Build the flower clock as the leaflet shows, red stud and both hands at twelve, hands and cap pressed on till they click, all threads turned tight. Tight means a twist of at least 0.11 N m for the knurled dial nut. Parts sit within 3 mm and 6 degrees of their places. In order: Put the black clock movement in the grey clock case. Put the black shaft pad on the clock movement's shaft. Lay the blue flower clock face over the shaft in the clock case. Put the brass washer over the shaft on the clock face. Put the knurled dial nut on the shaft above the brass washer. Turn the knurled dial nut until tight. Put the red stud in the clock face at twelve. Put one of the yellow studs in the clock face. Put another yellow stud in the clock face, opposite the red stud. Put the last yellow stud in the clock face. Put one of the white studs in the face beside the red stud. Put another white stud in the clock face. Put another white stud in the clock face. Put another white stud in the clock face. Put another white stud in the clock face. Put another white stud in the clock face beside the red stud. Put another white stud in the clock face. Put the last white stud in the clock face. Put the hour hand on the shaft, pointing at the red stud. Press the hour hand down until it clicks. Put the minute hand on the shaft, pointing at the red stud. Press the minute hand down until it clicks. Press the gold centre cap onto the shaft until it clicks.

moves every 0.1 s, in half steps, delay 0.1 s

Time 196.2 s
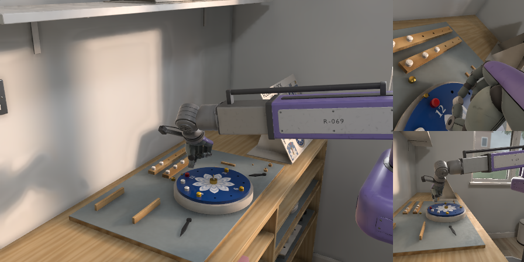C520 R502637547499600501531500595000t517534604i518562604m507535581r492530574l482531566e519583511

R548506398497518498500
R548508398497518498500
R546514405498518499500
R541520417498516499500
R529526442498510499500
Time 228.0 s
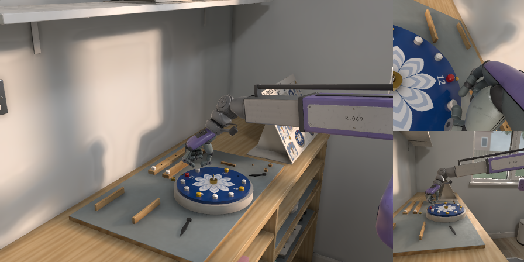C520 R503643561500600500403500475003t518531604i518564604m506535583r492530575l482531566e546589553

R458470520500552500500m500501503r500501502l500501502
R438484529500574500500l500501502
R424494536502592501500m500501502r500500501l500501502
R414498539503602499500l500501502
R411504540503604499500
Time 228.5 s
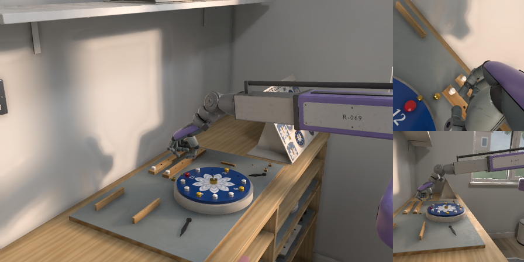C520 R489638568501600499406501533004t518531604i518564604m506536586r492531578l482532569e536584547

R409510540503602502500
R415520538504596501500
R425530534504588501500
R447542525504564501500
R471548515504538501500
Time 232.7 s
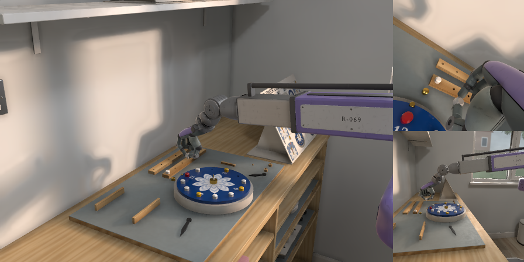C520 R498637567500600501423500564000t517534604i518561605m507535581r492530574l482531566e540583535

R604500463498446499500
R604504463498446499500
R604510463498448499500
R593516468498452499500
R581520472497458498500
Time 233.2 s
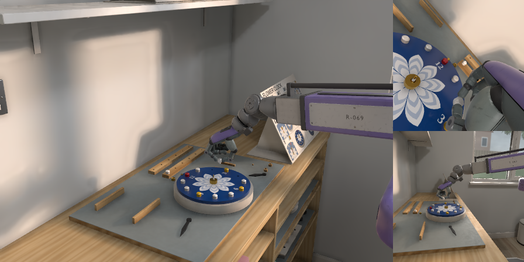C520 R524638557500600501402499522000t517534604i518561605m507535581r492530574l482531566e568583535

R555526481497470498500
R531528489497484498500
R512520496498494499500
R504508498498498499500
hold
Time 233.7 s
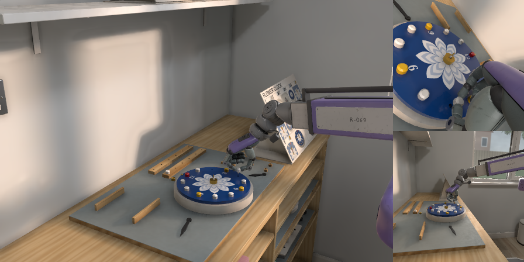C520 R537644553500600500400500500000t517534604i518561605m507535581r492530574l482531566e579588536

hold
R500504500
R500510500
R501512498
R501510498
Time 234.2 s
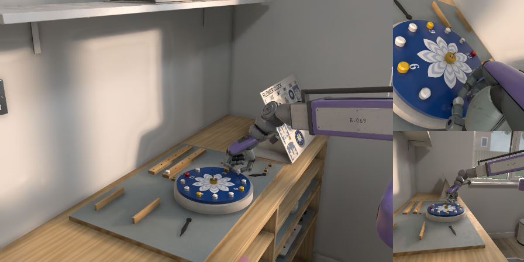C520 R537645553500600500400500499000t517534604i518561605m507535581r492530574l482531566e578589536

R501506498
R502504501
R502504501
hold
R501502498
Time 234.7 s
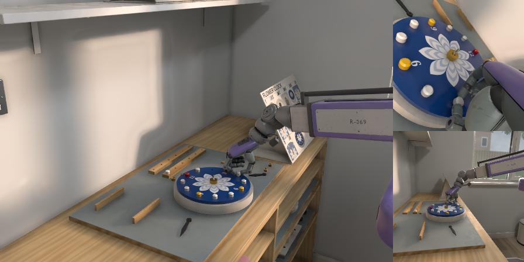C520 R537647553500600500400500499000t517534604i518561605m507535581r492530574l482531566e578590536

hold
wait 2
Ri500499499
Ri500499500r500500499
Rt500499500i500501500r500501500
R500496500r499500500
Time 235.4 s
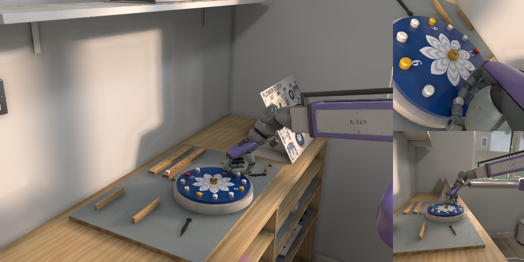C520 R537647552500600500400500499000t517534604i518561605m507535581r492530574l482531566e578591536

R500492500t500498500i500501500r500499500
R502488501t500498500i500502500r500499500
R503480499t500498500
R500474500m500500502r500501501l500500502
R492466502500498500500m500501503r500501502l500501502
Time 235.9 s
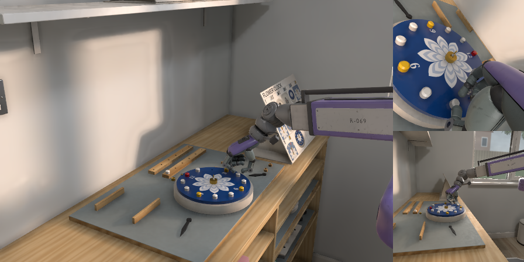C520 R537644552500600500400500499003t517531604i518564605m507535581r492530575l482531566e578589536

R478462507r500501502l500501502
R450468517500494500500m500501503r500500502l500501502
R420476527500490500500l500501502
R398484535500486500500m500501502
R388490536499486502500l500500502
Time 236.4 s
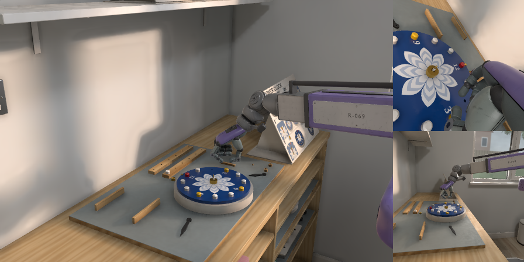C520 R524637557501600500400501494004t517531604i518564605m507536585r492531578l482532569e569583541

R384500538501486503500
R384506538501486503500
R384512538501484503500
R386520538501484503500
R399530534502488501500
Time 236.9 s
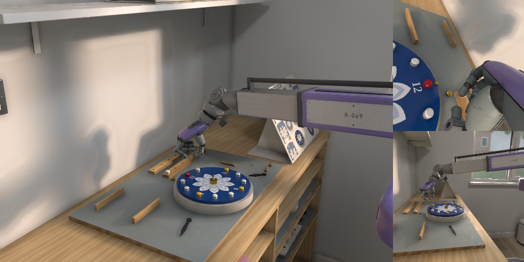C520 R494638567501600500402501480004t517531604i518564605m507536586r492531578l482532571e540584556

R414538529502490501500
R443544518
R473546508501496503500
R493540503
R500532500
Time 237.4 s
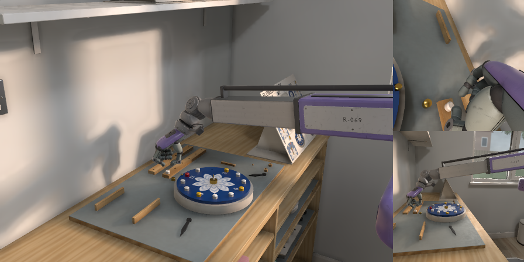C520 R477649572501600500404500473004t517531604i518564605m507536586r492531578l482532571e521593565

R503526499
R503520499
R502514501
R503510499
hold
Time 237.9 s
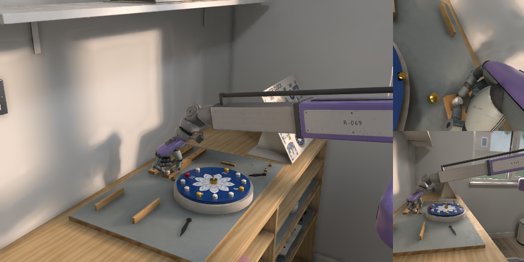C520 R477655572500600500404500473004t517531604i518564605m507536586r492531578l482532571e520599566

R503502499
hold
Ri499501501
Rt500502500i499499501
Rt500505500i500496500
hold
Rt500504500i501496500
Rt500499499i500499500l501500500
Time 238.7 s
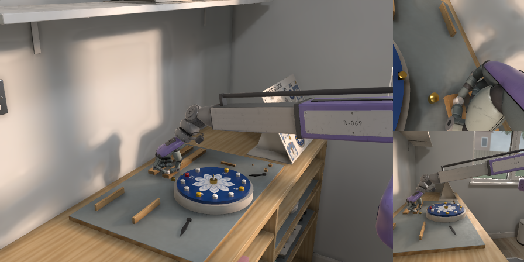C520 R477655572500600500404500473000t517534604i518561604m507536586r492531578l482532571e520600566

Rm500499498r500500497l501500498
R501502498m500498497r500499497l501500497
Rt500502500i500499500m500498496r500499496
Rt500502500r500499497l501500498
R503500499r500500497
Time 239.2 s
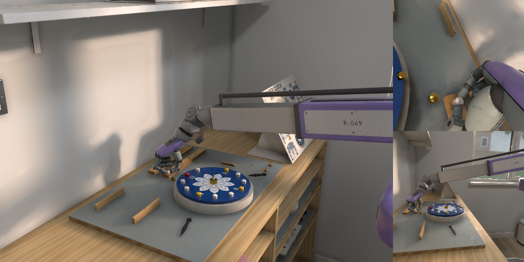C520 R477655572500600500404500473000t517533604i519560604m507535583r492530575l482532567e520600566

Rm500500499l501500499
Ri500499500
R503498499
R503494499
R503488499
R503482499
R503478499
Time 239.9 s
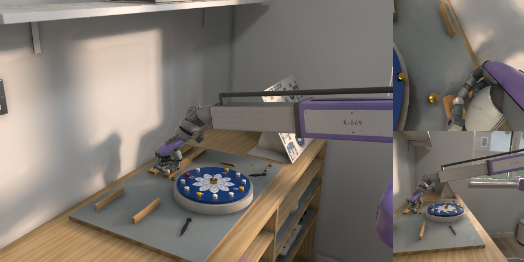C520 R477654572500600500404500473000t517534604i518561604m507535582r492530573l482532566e520599566

R503474499
R508462498
R522450495
R555450489
R588456483
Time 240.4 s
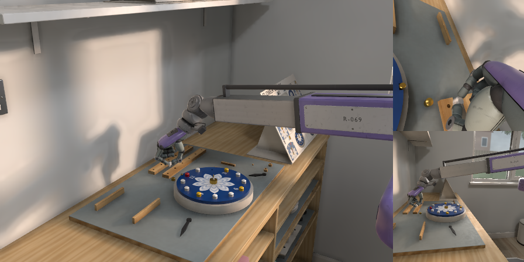C520 R480645571500600500404500473000t517534604i518561604m507535582r492530573l482532566e522592565

R607470479
R614484477
R612496478
R603506479
R575516485
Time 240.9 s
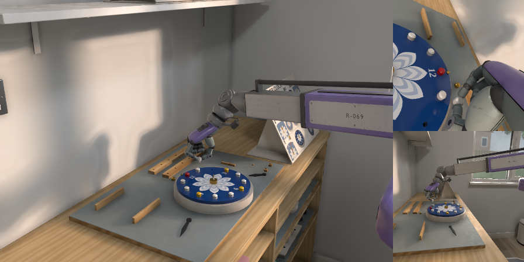C520 R507640566499600500404499473000t517534604i518561604m507535582r492530573l482532566e547586558

R546522492
R518516498
R507506500
hold
hold
R501504498
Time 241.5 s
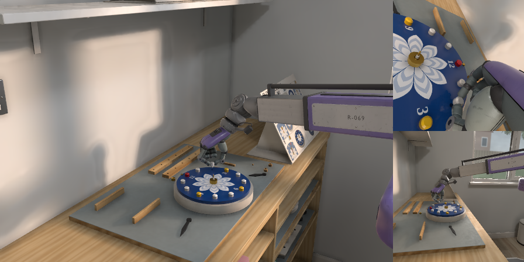C520 R516644565500600500404500473000t517534604i518561604m507535582r492530573l482532566e556589556

R501510498
R501512498
R501510498
R501506498
R502504501
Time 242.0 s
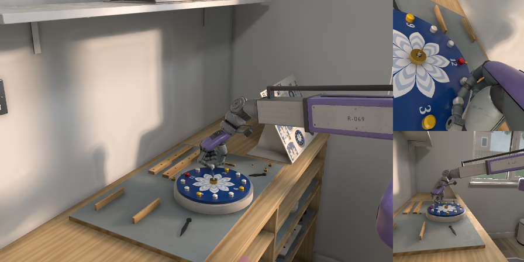C520 R516646564500600500404500473000t517534604i518561604m507535582r492530573l482532566e556591556

R502502501
R503502499
R501500498
hold
hold
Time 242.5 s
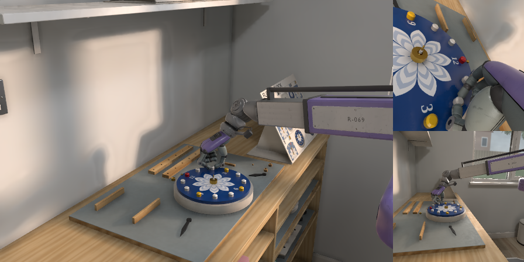C520 R516647564500600500404500473000t517534604i518561604m507535582r492530573l482532566e556592556

hold
hold
R503500499i500501500r500500501l499500500
Rt500499500r500500501l499500500
R500496500i500501500r500500499l501500500
R500490500t500498500i500501500r500500499l501500500
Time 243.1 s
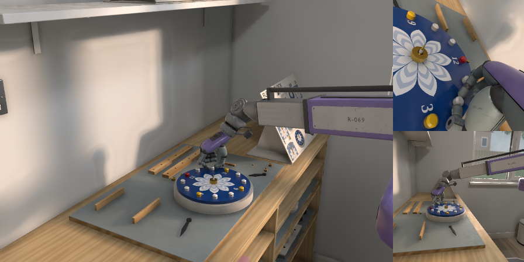C520 R516647564500600500404500473000t517534604i518562605m507535582r492530574l481531566e556592556

R501486498t500498500
R503480499t500498500i500502500
R503474499500502500500m500501502r500500502l500501502
R511468502500510500500m500501503r499501503l500501503
R521466504500522500500l500501504
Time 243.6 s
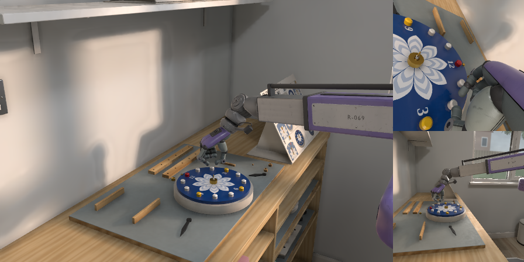C520 R516643564500600500403500474003t517531604i518564605m507535583r492530575l482532567e556589556

R544470510500544500500m499501503r499501502
R563480513500566500500
R580488517500584500500r500500501
R588494519500594500500m500500501l500500501
R591500519503598499500
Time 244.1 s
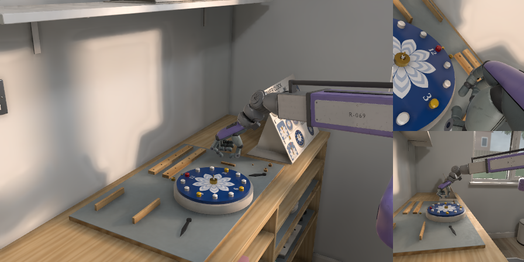C520 R530638568500600499404500527004t517531604i518564605m506536586r491532578l482532570e570583546

R589506518503596499500
R591510519503596499500l501500501
R588518519501594498500
R579526518502586497500
R564534516502570497500
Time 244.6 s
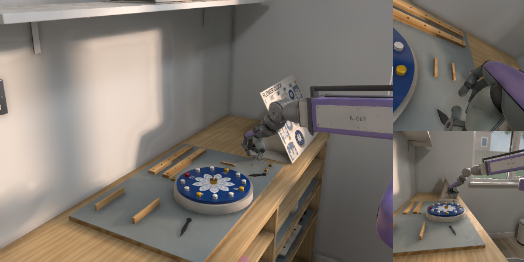C520 R553640573499600499457500590004t517531604i518564605m506536587r491531578l482532571e582584530

R539540509502544497500
R517538504501520498500
R504524501501508498500
R503508499
hold
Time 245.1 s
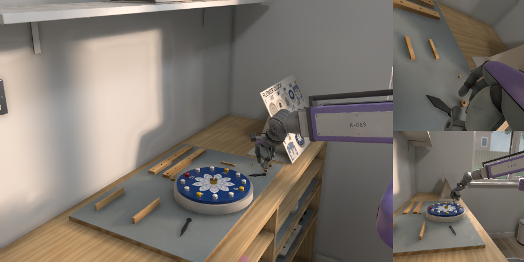C520 R560648575499600500484500599004t517531604i518564605m506536587r491532579l482532571e582591528

hold
R502512501
R501526503500498500500
R501534503
R502536501
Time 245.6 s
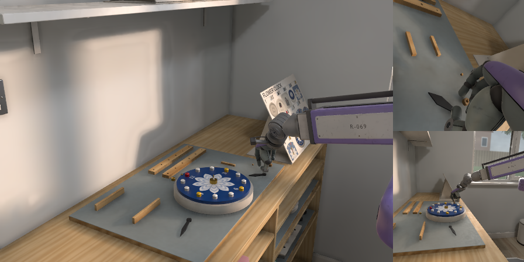C520 R560652575500600500483500599004t517531604i518564605m506536587r491532579l482532571e582594528

R501532498
R501524498
R500514500
hold
Ri499501501
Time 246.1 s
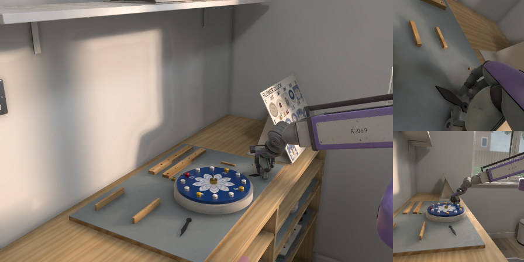C520 R560658575500600500483500599004t517531604i519564604m506536587r491532579l482532571e582599529

hold
Rt500502500i499499501
Rt500505500i500496500
hold
Rt500504500
Ri500496500
Ri500496500
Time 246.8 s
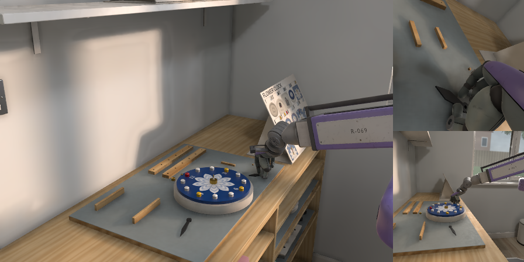C520 R560658575500600500483500599000t517536604i519561604m506536586r491532579l482532571e582600529

Rt500502500i500496500
Rt500503500i500496499
Rt501500500i500498500
Rt500500499i500498499m500500499r500500498l500500499
Rt501502498i501496498m500498496r500499496l501499497
Ri501497498l502499496
R501498498t501504498i501496498m500498496r500499496l502500496
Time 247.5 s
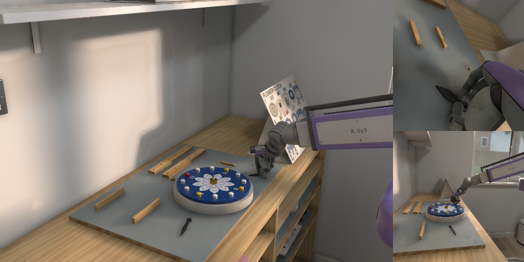C520 R560659575500600500483500599000t518537604i519557603m506535584r491531576l482531568e582600529

R501494498m500498496r500499496l502500496
R500488500m501499496r500499496l501499496
R500484500t500503499m501499496r500499496l501499496
R500478500t500502499i500498499m500500497r500499496l500500498
R499464497r500500496l500501500
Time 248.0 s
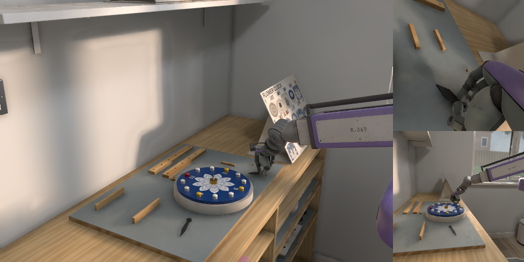C520 R560656575500600500483500599000t518538604i520557603m507533578r492530571l483530562e582598529

R493446493500502500500r500500498
R473432480500512500500l500500502
R451426465500522500500
R430434449500530500500
R417448441500534500500t500503499i501497499m500501501
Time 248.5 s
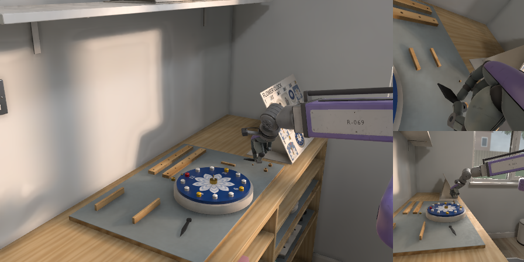C520 R553641570500600500493500600000t518538604i519556603m507533577r492529570l483531562e576587524

R409464435500538500500m500501500
R406476431498540499500i501496498m500500499r500500497l501501500
R403486429498540499500t500504498m500499497l501500499
R404494432500540500500m500499497r500500496l501500498
R409504435500538500500m500500497r500500496
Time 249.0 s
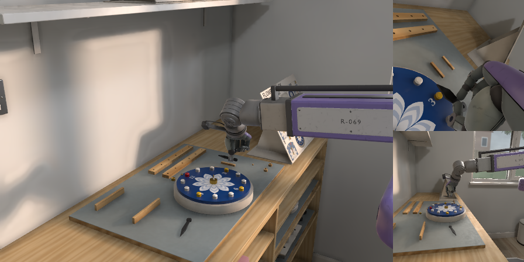C520 R529633552500600501528499596000t518538604i520556604m507533576r492530569l483531561e549580512

R419512442497534501500
R442522457497524501500
R468526476497514501500
R488518490
R497508498t500503498i500497498
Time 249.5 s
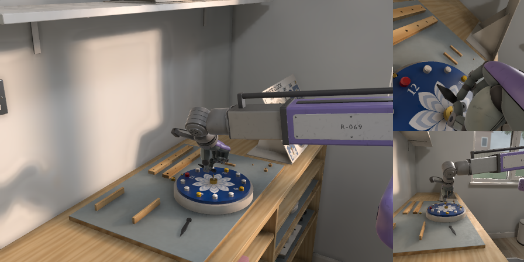C520 R514638541500600500549500587000t518538604i520556604m507533573r492529567l483531559e526583504

R502500501m500500502r499500500l501501502
Rm500500503r500500501l501501503
Rt500503499m500500504r500500502
Rl501500503
R502500501497500493500
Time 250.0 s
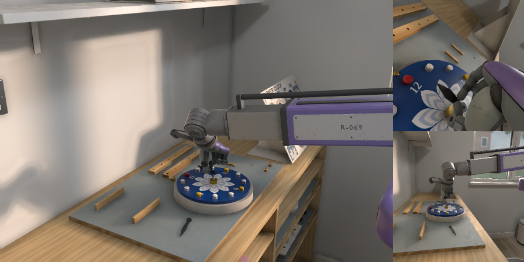C520 R513638541500600500549500587000t518538604i519556603m507533577r492530569l483531561e525584504

R501502498490498479500
R500502500488498478500
R500500500493500486500
R503498499498500496500
hold
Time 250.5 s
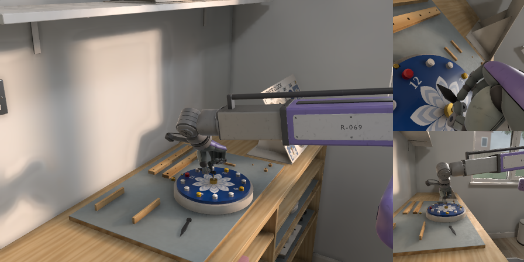C520 R514639541513599494548499588000t518538604i519556603m507533577r492530570l483531562e520585507

hold
R502500501500504500500
R502504501500506500500
R502506501
R502506501
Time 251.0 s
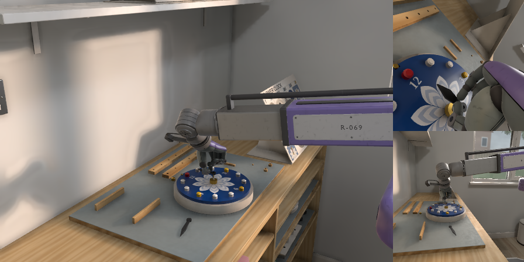C520 R514639540512599493550500587000t518538604i519556603m507533577r492530570l483531562e519585507

R502506501
R503508499
R503508499
R502506501
R502504501
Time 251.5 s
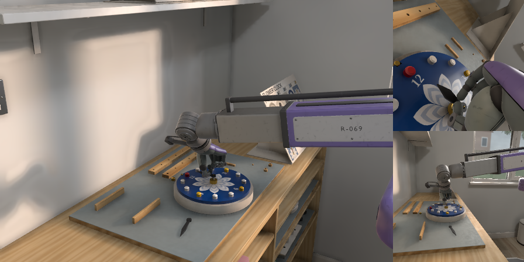C520 R514642540512599493550500587000t518538604i519556603m507533577r492530570l483531562e519587507

R502504501
hold
R501500498
R503500499
hold
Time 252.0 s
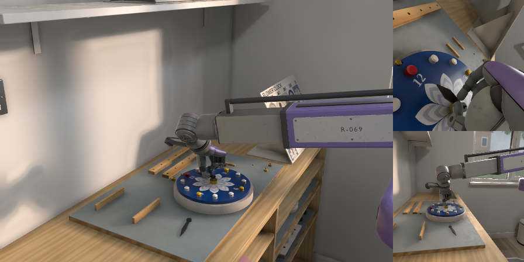C520 R513643540512599493550500587000t517538604i519556603m507533577r492530570l483531562e519588507

R503500502
hold
R502500501
hold
R500500500
R503502499
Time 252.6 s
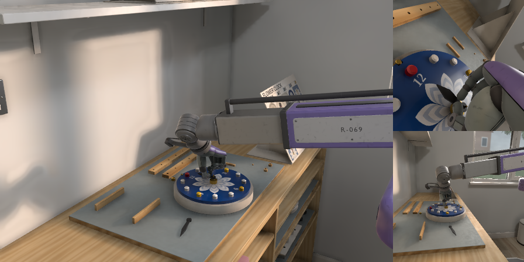C520 R514643541512599493550500587000t517538605i519556603m507533577r492530570l483531562e519588507

R503502499
hold
hold
Ri500498499r499500500l500500501
Rt500501500i500499500r499500500
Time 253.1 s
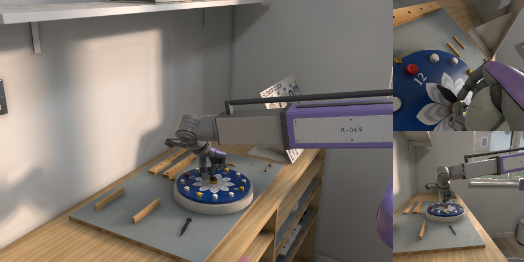C520 R514644541512599493550500587000t517538605i519556603m507533577r492530570l483531562e519589507

Rt500499500i500501500r500500499l501500500
R502488501r501500500l501500500
R503478499502500501500t500498500i500501500
R509478497507500514500t500499500i500502501m500501503r500501503l500500502
R514484493512500525500t500500499l500500504
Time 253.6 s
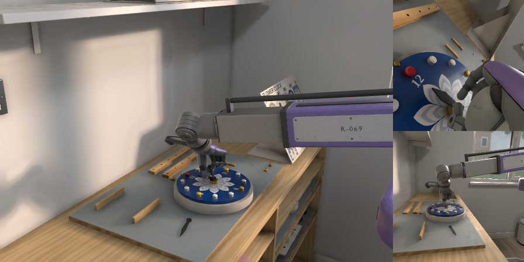C520 R514641540511599494550499587000t517537604i519557603m507533578r493530570l483531562e519587507

R518490490511500519500m500501503r499500504l500500504
R514498493504500508500t500501500m500501503r499500504l500500504
R508508498m500501503r499501503
R504514501m500501503r500501503l500501502
R503514499m499502505r500501502l500501502
